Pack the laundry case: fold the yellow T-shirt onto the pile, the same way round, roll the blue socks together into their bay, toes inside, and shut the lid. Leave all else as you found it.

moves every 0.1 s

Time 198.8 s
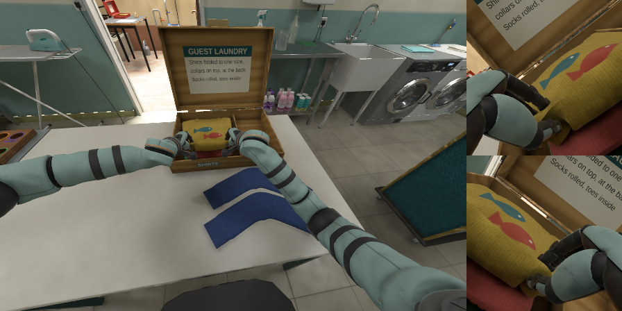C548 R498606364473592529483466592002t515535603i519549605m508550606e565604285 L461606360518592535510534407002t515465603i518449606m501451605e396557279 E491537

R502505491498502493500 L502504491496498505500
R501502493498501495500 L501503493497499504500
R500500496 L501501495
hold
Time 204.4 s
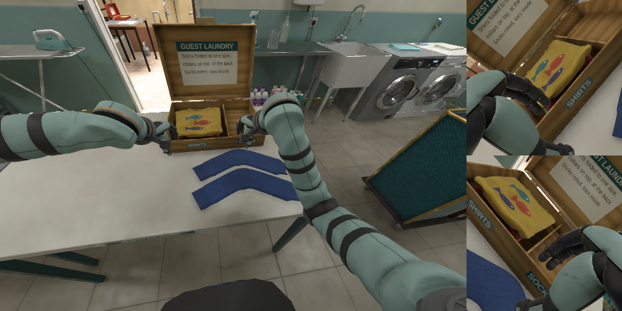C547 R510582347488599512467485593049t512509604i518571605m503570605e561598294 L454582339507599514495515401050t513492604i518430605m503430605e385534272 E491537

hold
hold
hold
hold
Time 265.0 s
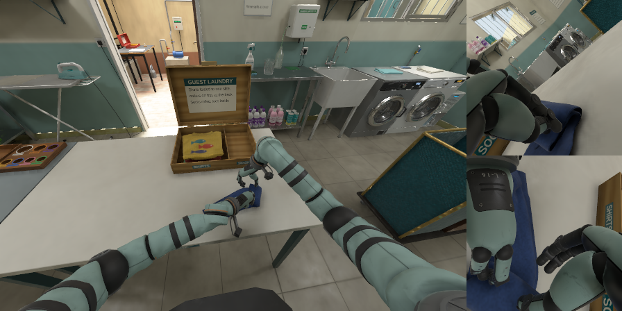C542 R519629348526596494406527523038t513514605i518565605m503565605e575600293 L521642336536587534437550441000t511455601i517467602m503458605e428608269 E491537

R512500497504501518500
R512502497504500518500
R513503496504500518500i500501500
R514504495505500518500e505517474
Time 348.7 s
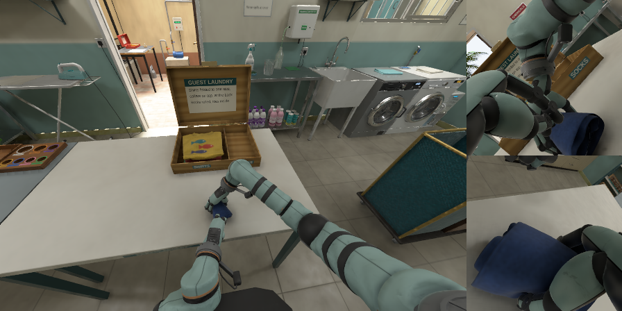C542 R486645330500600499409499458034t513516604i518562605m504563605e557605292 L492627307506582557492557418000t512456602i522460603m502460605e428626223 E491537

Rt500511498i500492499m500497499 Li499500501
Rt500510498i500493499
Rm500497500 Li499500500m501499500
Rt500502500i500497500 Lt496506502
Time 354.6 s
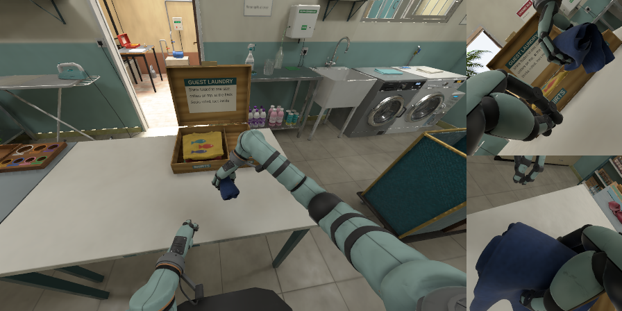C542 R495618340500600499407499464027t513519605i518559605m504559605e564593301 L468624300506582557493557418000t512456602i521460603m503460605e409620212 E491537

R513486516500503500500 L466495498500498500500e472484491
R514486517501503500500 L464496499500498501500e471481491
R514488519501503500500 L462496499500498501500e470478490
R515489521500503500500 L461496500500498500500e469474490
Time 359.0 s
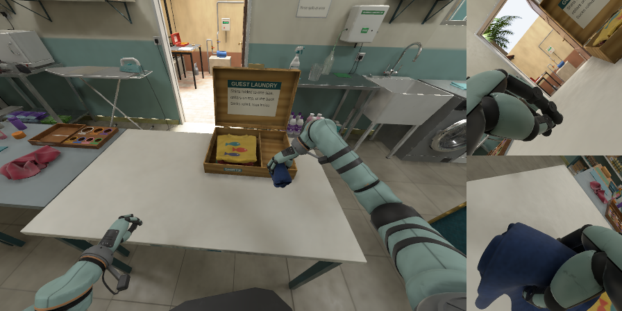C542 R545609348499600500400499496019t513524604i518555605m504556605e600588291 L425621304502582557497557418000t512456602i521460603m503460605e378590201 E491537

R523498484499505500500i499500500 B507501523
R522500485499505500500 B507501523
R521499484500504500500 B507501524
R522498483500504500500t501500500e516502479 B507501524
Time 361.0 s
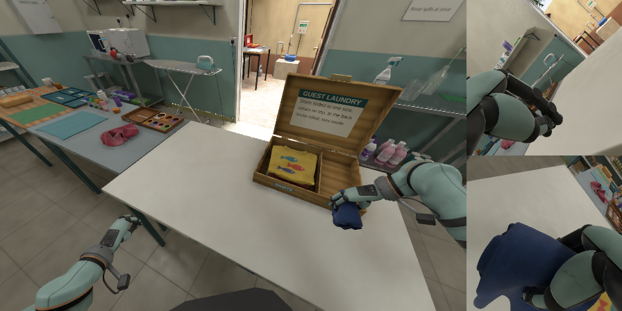C542 R588609309500600500405499532021t513523605i518556605m504556605e626586237 L425621304502582557497557418000t512457602i521460604m502460605e377590203 E491537

R511498484500503500500 B505501517
R509498484499503500500 B504500516
R509498485499503500500e498502484 B504500515
R510499486500503500500 B505500514
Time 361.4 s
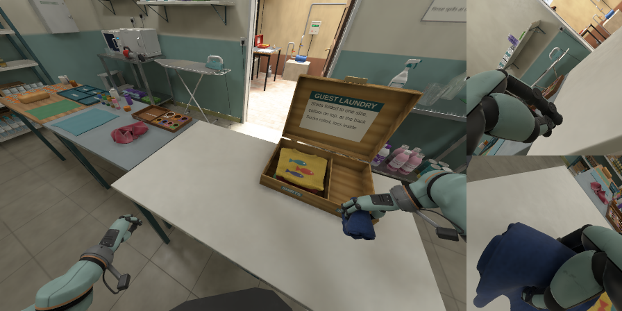C542 R593609303499600500407499536021t513523605i518556605m504556605e626586229 L425621304502582557497557418000t512457602i520460604m502460605e377590203 E491537

R508499488500502500500 B504500513
R507499490500502500500 B503501512
R506499489500502500500 B503501511
R504498489499502499500 B503500509
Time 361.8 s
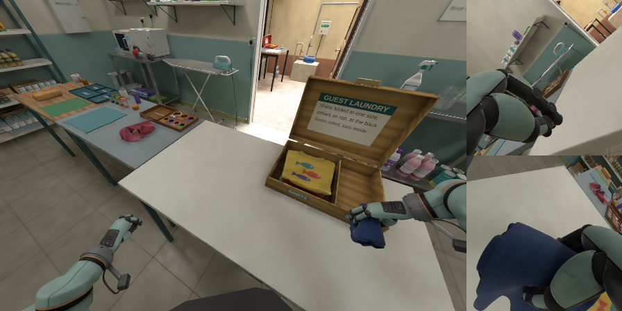C542 R596609298499600500408499539021t513523605i518556605m504556605e625586222 L425621304502582557497557418000t512457602i520460604m502460605e377590203 E491537

R504498492 Li500500499 B503500508
R505499494500501500500 Lt496504501 B502500507
R504499495 Lm501499500 B502500506
R503498495500501500500 B501500505
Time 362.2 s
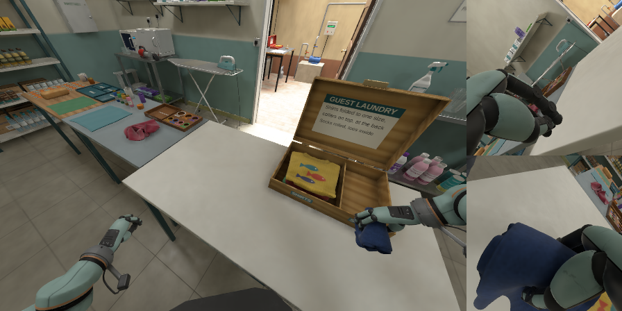C542 R598609295499600500409499541021t513523605i518556605m504556605e624586219 L425621304502582557497557418000t512457602i521460603m502460605e377590203 E491537

R501498496 Li500500501
Lm500499500 B501500501
hold
R500499500
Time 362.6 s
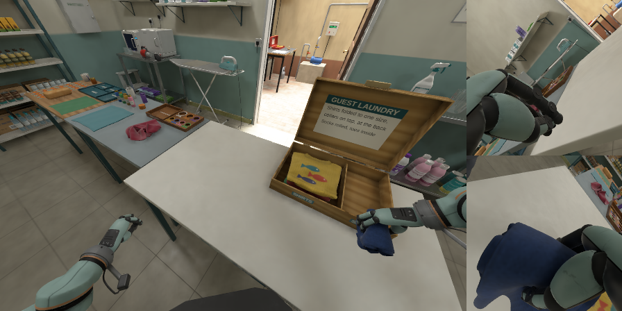C542 R598609294499600500409499542021t513523605i518556605m504556605e624585218 L425621304502582557497557418000t512457602i521459604m503460605e377590203 E491537

hold
hold
hold
E488497
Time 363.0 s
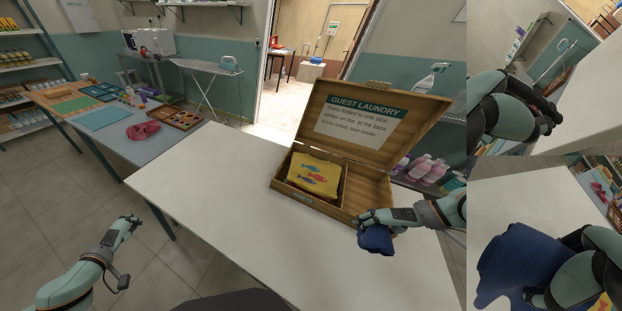C542 R598609294499600500409500542021t513523605i518556605m504556605e624585218 L425621304502582557497557418000t512457602i521460604m503460605e377590203 E491537

Li501500500 E463492
E429485
E401479
E386475
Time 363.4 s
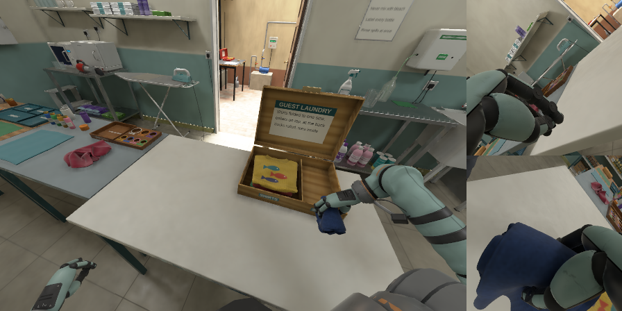C539 R579610316499600500402500518021t513523605i518556605m504556605e623587248 L408623283488582556518557420000t512457602i522460604m503460605e387592172 E477534

E390476
E412481
Li499500500m499499501 E445488
hold
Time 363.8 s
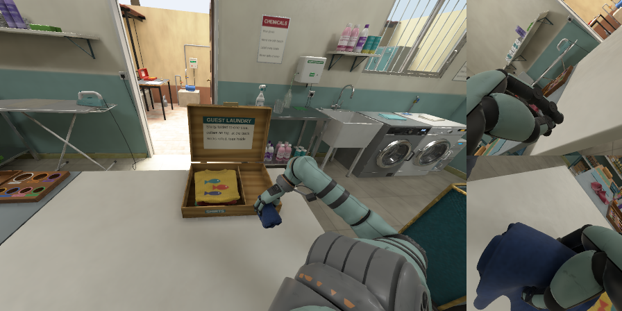C532 R535613340500600499403500476021t513523605i518556605m504556605e603589297 L394625239466582546549557434000t512457602i521460604m502460605e420594130 E452529

hold
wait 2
Li500501499
Lm500499500
R500499501
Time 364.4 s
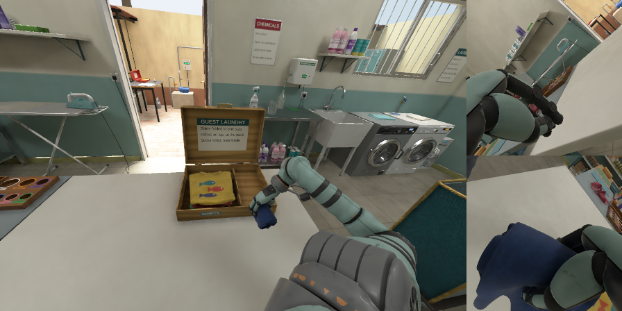C532 R533613340500600499404500474021t513523605i518556605m504556605e601589298 L393625237465582545551557435000t512457602i521460603m502460605e422594128 E451529

R500499509
R499498519500501501500
R498498528500502502500
R497499536500502503500
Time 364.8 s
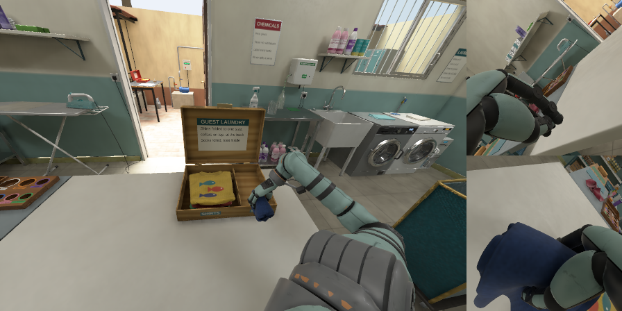C532 R532613351497600499403497475021t513523605i518556605m504556605e599589304 L393625237465582545551557435000t512457602i521460603m502460605e422594128 E451529

R497499540500503503500 Li499500500
R498499541500503503500
R498499539500503503500e481501523
R498499537500503503500
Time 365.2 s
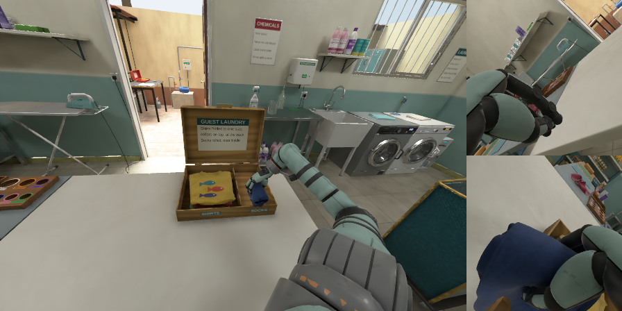C532 R531614366493600497403493479021t513523605i518556605m504556605e591588314 L393625237465582545551557435000t511457602i521460603m502460605e422594128 E451529

R498499534501503503500
R498500531501503503500
R498500528501503503500
R498500525501502503500
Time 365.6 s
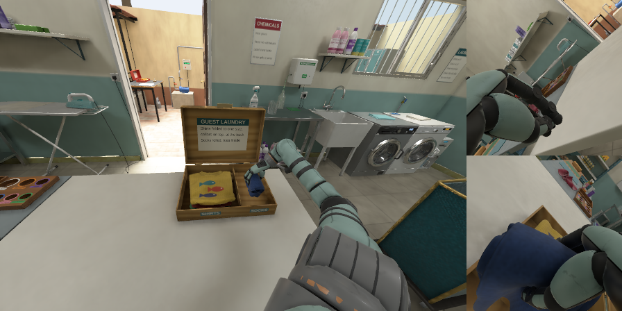C532 R530614382487599497402487483021t513523605i518556605m504556605e583587323 L393625237465582545551557435000t511457602i521460603m502460605e422594128 E451529

R498503522500502502500
R498507521500502502500
R498513520501501502500
R498519518501501502500
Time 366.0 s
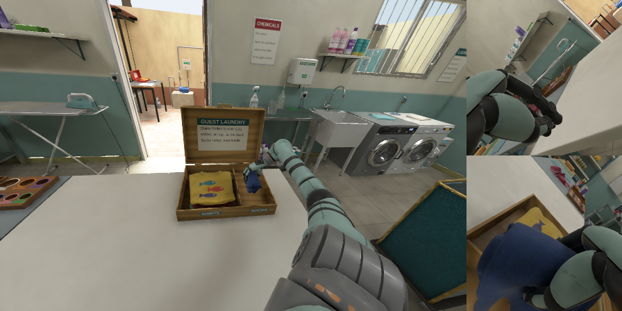C532 R529620392484599497403483485021t513523605i518556605m504556605e575587329 L393625237465582545551557435000t511457602i521460603m502460605e422594128 E451529

R498523516501501502500 Lt496505501
R499525514501501502500
R500523509500501502500
R501521504 Lt496505501
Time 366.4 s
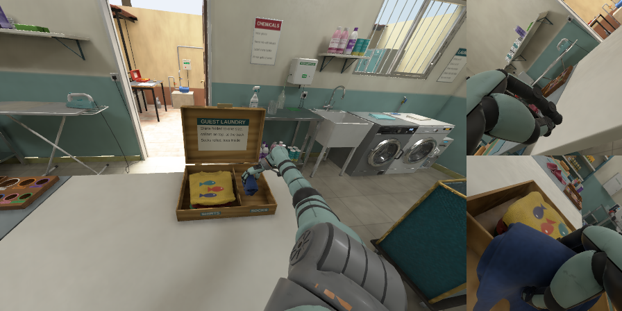C532 R529631397480598496403480486021t513523605i518556605m504556605e566589333 L393625237465582545551557435000t511458601i521460603m502460605e422594128 E451529

R502519501501501499500
R503516500501501498500
R504514499501500497500
R505512500501500496500 Lt495504501i501500500
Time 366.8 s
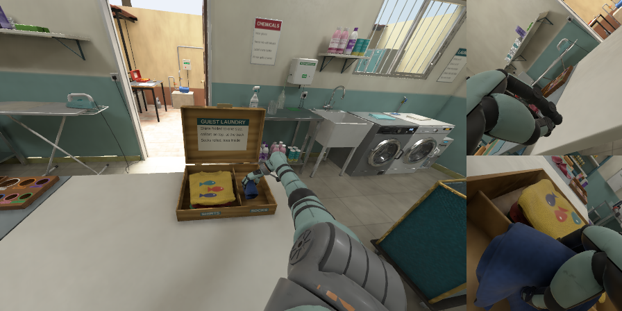C532 R530639398483598497403483486021t513523605i518556605m504556605e562590334 L393625237465582545551557435000t511458601i520460603m502460605e422594128 E451529

R506511500501500495500
R507510500502500494500
R509510500502500493500
R510509500501500493500
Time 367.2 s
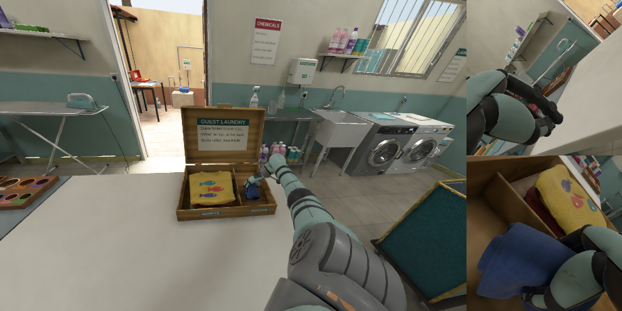C532 R534644398491600499401491486021t513523605i518556605m504556605e562591334 L393625237465582545551557435000t511458601i521460603m502460605e422594128 E451529

R511507501501500494500 Li499500500
R511505501501500495500
R509504500501500496500
R506502500501500497500
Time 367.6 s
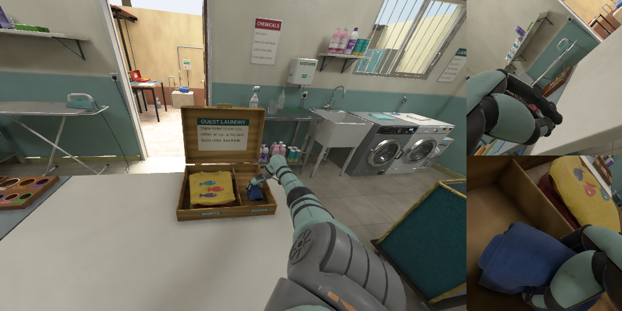C532 R538647399498600500401498486021t513523605i518556605m504556605e561590335 L393625237465582545551557435000t511458601i521460603m502460605e422594128 E451529

R503500500500500498500
R501499499
hold
hold
R501499499
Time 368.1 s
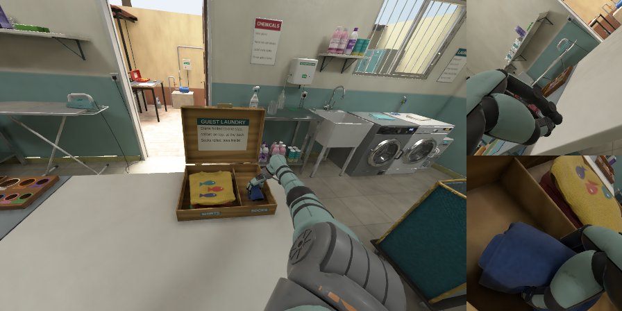C532 R539647399500600500401500486021t513523605i518556605m504556605e561589335 L393625237465582545551557435000t511458601i521460603m502460605e422594128 E451529

R501499499501500497500
R502499499501500493500
R503498499501500490500
R503498500502500488500
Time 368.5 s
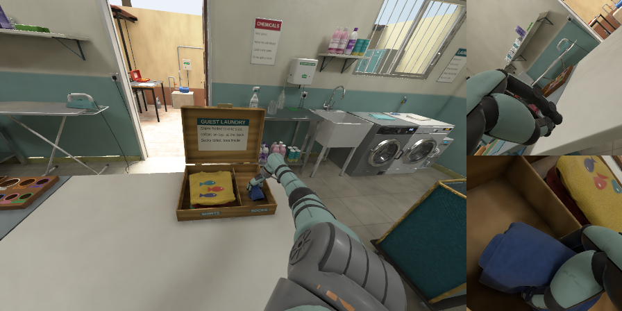C532 R540647399512599501402512486021t513523605i518556605m504556605e563590334 L393625237465582545551557435000t511458601i521460603m502460605e422594128 E451529

R503498500503500486500
R504498499502500485500
R504498499502500486500
R504498500502500487500
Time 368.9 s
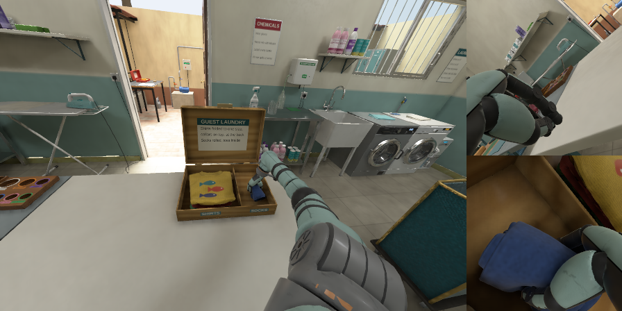C532 R542646400533594505407533487020t513523605i518556605m504556605e565589334 L393625237465582545551557435000t511458601i521460603m502460605e422594128 E451529

R503498500502500489500 Lt496505501
R502498500501500492500
hold
hold
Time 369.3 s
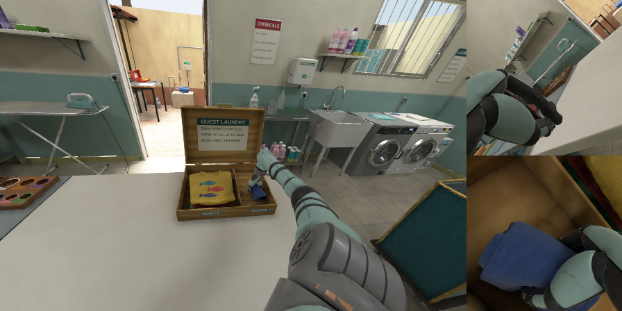C532 R543646400542591506410542487020t513523605i518556605m504555605e564589334 L393625237465582545551557435000t511458601i521460603m502460605e422594128 E451529

Lm500499501
R501499499
hold
Rt500499500i500502501m500502501 Lt495504501
R500499499t500498500
R499499499t500492500i500508501m500509501
Rt500498500i500502500m500503500
R499498499500500501500t500493500i499508500m500508500
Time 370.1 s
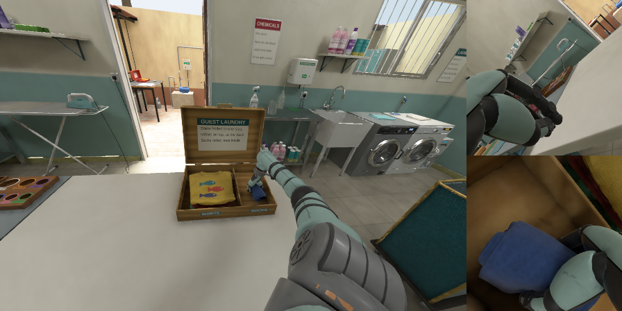C532 R543646400542591506410542487029t513518605i518559606m504561605e564589334 L393625237465582545551557435000t511458601i521460603m502460605e422594128 E451529

R498497498t500499500i499504500m500503500
R498497498500500501500t500494500i499511500m500509500
R498496499t500499500i500506500m500504500
R498495499500500501500t500494500i500510499m500509500
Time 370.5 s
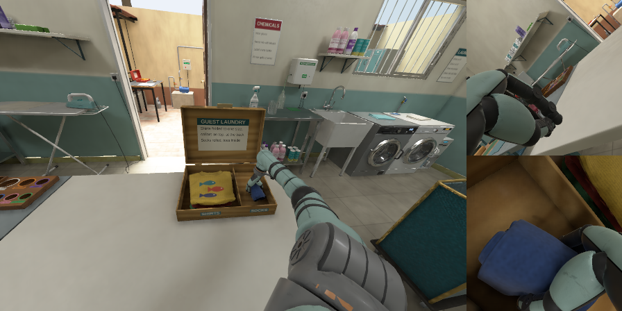C532 R542645400540591505410541487040t513514605i517567605m504567605e564589334 L393625237465582545551557435000t511458601i521460603m502460605e422594128 E451529

R498495499t500498500i501504500m500504500
R498495498500500501500t500493500i500505500m500505500 Li501500500
R497495498t500497500i500499500m500499500
R498494499500500501500t500492500i500504500m500505500
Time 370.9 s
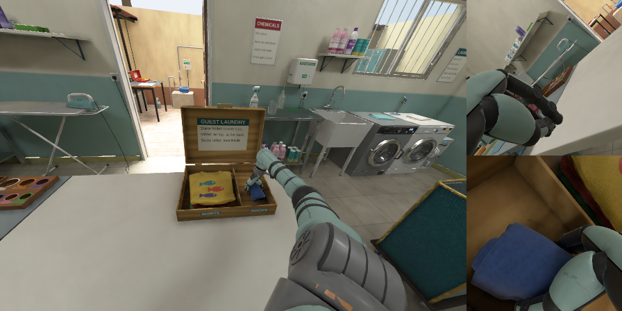C532 R541644399539592505409540487050t512510605i518572605m503572605e565588334 L393625237465582545551557435000t511458601i521460603m502460605e422594128 E451529

R498493499500500502500t500497500i500501500m500502500
R497493498t500492500i500507500m500507500
R497493498500500501500t500489500i500511500m500511500 Li499500500
R498490499500500502500t500485498i500512500m500515500
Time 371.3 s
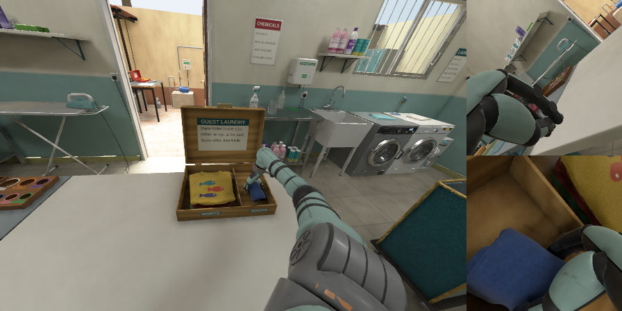C532 R539642399537593505408538487061t512503605i518576605m503576605e565588334 L393625237465582545551557435000t511458601i521460603m502460605e422594128 E451529

R497485499500500503500i500509499
R497480499499500503500i500505499
R498476499499500503500
R498474499500501504500
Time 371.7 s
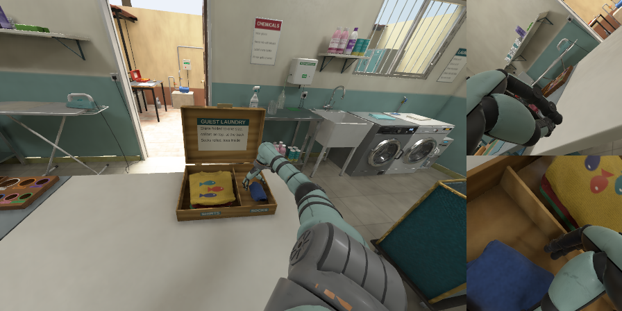C532 R538634399533594505407533487081t512490603i518589604m503589605e567585335 L393625237465582545551557435000t511458601i521460603m502460605e422594128 E451529

R498474499500502505500
R499474499499504505500
R499473500499506506500
R498472500499506506500
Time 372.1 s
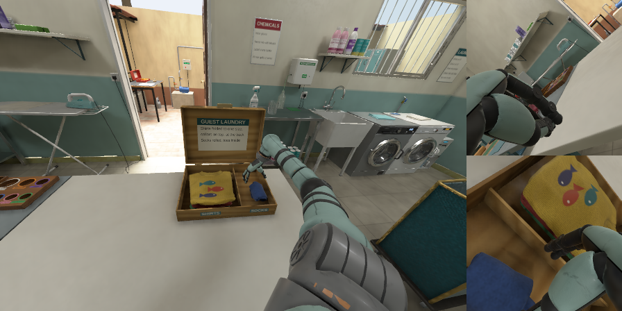C532 R537624399527596503404527491081t512490603i518589604m503590605e571581335 L393625237465582545551557435000t511458601i521460603m502460605e422594128 E451529

R499471500500506506500
R500472500500506506500
R500473500499505506500e503493500
R500478500499504504500
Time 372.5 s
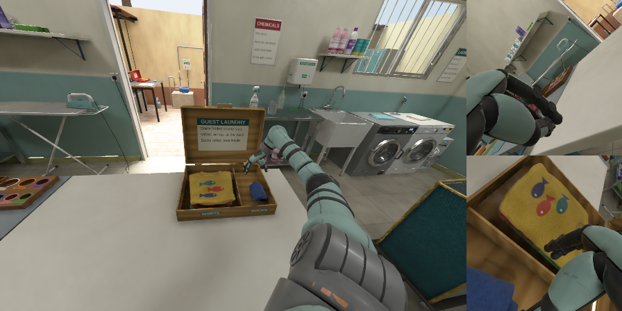C532 R536611400517599500401517500081t512490603i518589604m503590605e573576335 L393625237465582545551557435000t511458601i521460603m502460605e422594128 E451529

R499483500500503503500
R500490499
hold
hold
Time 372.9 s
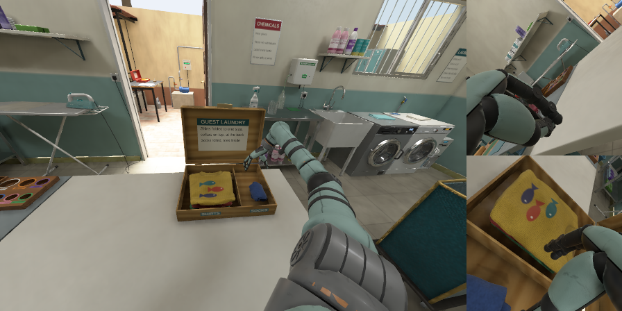C532 R536607400514599499401514503081t512490603i518589604m503590605e574575335 L393626237465582545551557435000t511458601i521460603m502460605e422595128 E451529

R500498499
hold
R500495499501502501500t500504502
R498489499502504502500t500508502i500497501m500498500
R496482500503507504500t500503501i500498501
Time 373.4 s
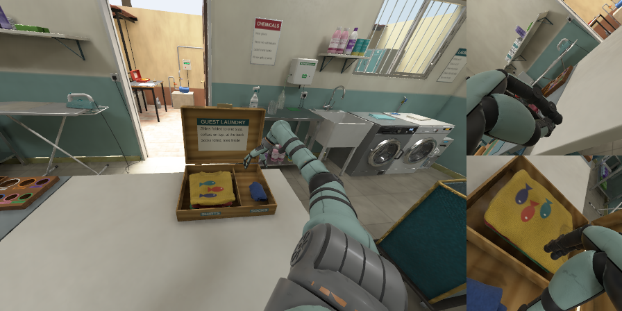C532 R535605400512599501401512508081t512494604i518588605m503589605e575575335 L393626237465582545551557435000t511458601i521460603m502460605e422594128 E451529

R495477501505510505500t500504501m500499500
R493473503506512506500t500506501i500497501m500498500
R492471505506513507500t500510502i500494502m500497501
R490471506506514508500t500509502
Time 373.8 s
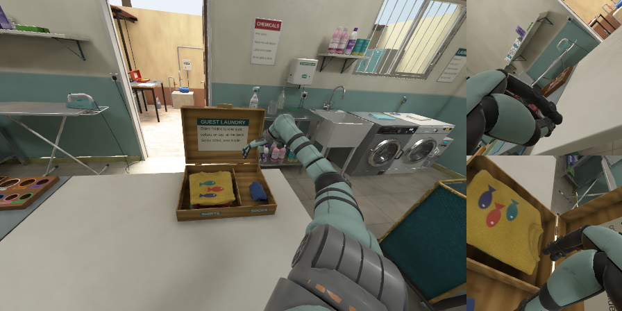C532 R531593403503600508404501527071t512501606i518583606m503586606e579573333 L393626237465582545551557435000t511458601i521460603m502460605e422595128 E451529

R489470507507514508500t499494499i500501500m500499500
R489470508507514508500t500490498
R488470508507514508500
R487471509507514508500t501500499i500499499m500496499
